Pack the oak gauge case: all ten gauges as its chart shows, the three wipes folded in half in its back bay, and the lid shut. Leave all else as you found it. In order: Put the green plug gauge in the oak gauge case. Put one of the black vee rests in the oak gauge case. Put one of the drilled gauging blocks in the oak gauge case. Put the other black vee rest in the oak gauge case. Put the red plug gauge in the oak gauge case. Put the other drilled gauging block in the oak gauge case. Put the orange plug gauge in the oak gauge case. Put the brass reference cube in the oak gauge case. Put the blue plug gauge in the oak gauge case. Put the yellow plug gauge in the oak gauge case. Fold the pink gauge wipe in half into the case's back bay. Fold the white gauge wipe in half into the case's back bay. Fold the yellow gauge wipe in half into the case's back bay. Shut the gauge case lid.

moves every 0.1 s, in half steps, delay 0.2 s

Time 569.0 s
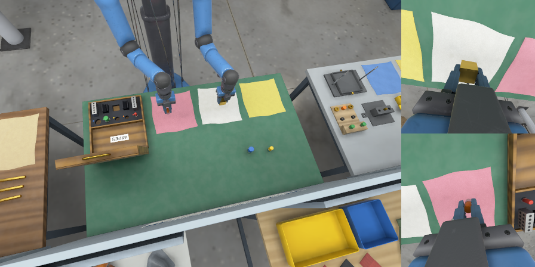C570 R471763379504598480402500479016e423726452 L548766400499600500402500479038e522726471

B490449500
B491452499
B491454500
B491457500
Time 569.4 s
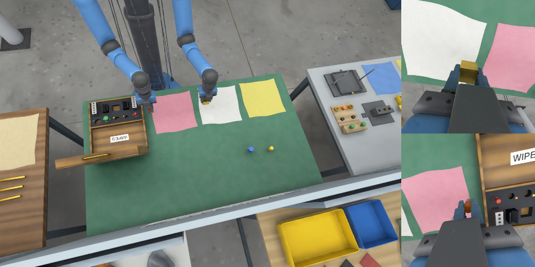C570 R447763379504598480402500479016e399726452 L524766400500600500402500479038e497726471

B492461500
B493465499
B494469500
B495473500
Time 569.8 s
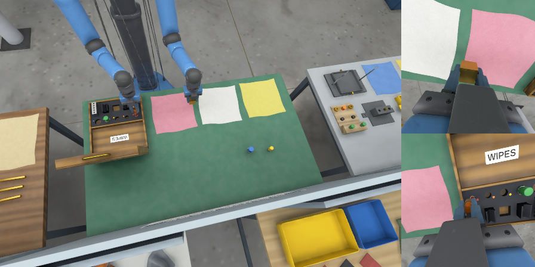C570 R428763379504598480402500479016e379726452 L505766400500600500402500479038e478726471

B496477500
B496481500
B497486500
B498491500
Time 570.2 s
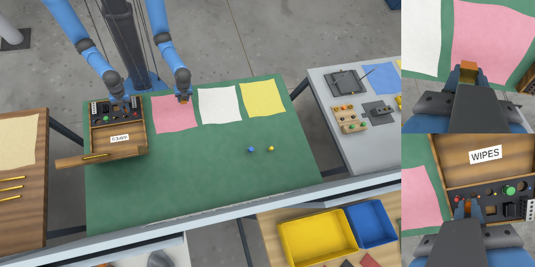C570 R417763379504598480402500479016e367726452 L495766400500600500402500479038e465726471

B499496500
hold
hold
hold
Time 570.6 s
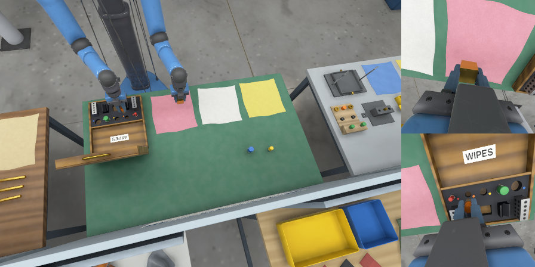C570 R412763379504598480402500479016e362726452 L490766400500600500402500479038e460726471

hold
hold
hold
hold
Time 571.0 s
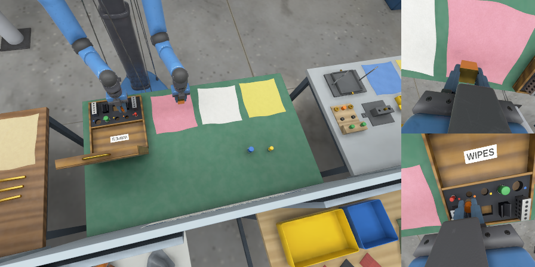C570 R413763379504598480402500479016e362726452 L491766400499600500402499479038e461726471

hold
R500500500
R500508498
R500516494
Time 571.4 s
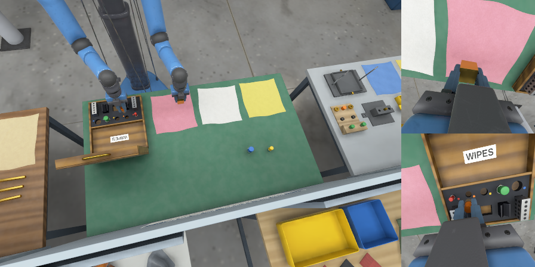C570 R413763379504598480402500479016e362726452 L490766400499600500402499479038e461726471

R500526492
R500536492
R500536496
R500530498
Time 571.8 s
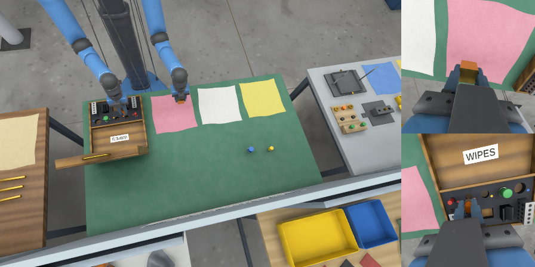C570 R413768378504598480402500479016e362726451 L491766400499600500402499479038e461726471

R500522500
R500514502
hold
R500500502
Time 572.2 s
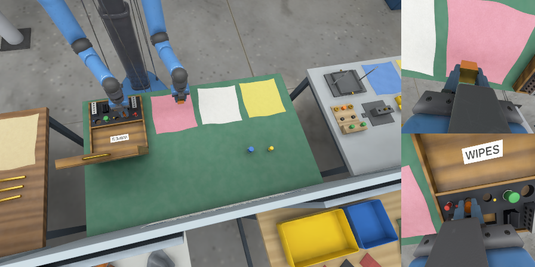C570 R413775377504598480402500479016e362726452 L491766400499600500402499479038e461726471

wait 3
R498500500
R498502500
R500504502
R500506502
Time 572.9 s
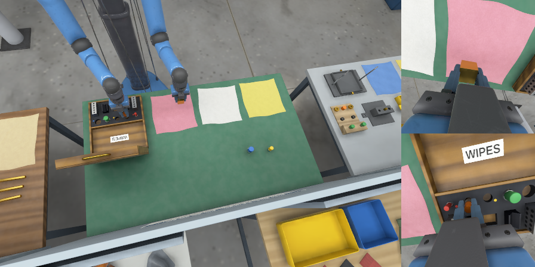C570 R413775377504598480402500479016e362726452 L491766400499600500402499479038e461726471

R500506502
R498506500
R500504500
R500502502
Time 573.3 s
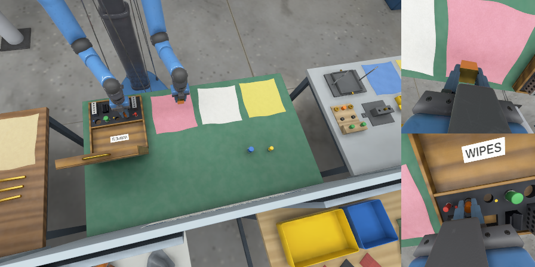C570 R413777377504598480402500479016e362726452 L491766400499600500402499479038e461726471

hold
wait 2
R498500500
R498502500
R500506500
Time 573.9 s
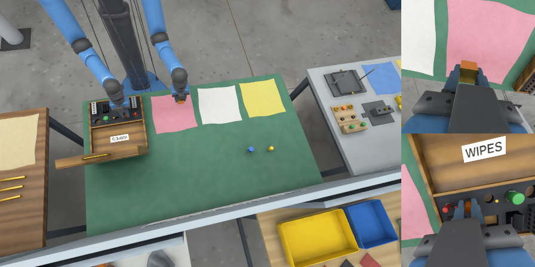C570 R413778377504598480402500479016e362726452 L491766400499600500402499479038e461726471

R500508502
R500510502
R500510502
R500506500
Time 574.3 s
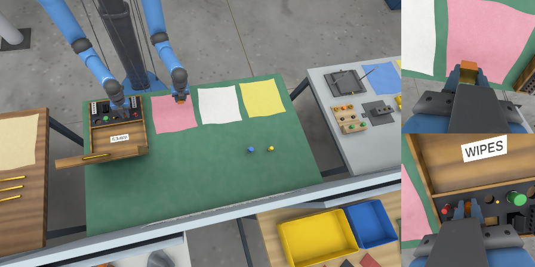C570 R413779377504598480402500479016e362726452 L491766400499600500402499479038e461726471

R498502500
hold
R500500502
R500500502
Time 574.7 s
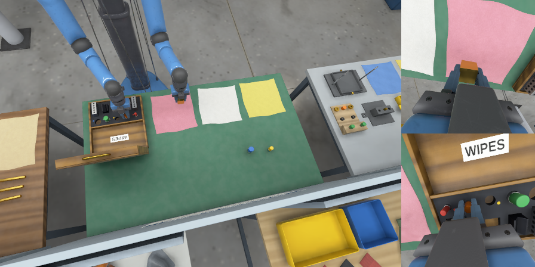C570 R413781377504598480402500479016e362726452 L491766400499600500402499479038e461726471

hold
R498500502500500500512
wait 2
R500498500
R500498500
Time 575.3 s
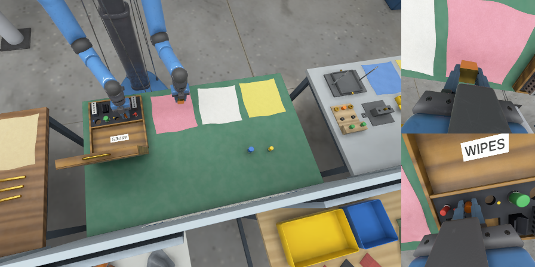C570 R413781377504598480402500479025e361726452 L491766400499600500402499479038e461726471

hold
hold
R500490502
R500478502
R500460500
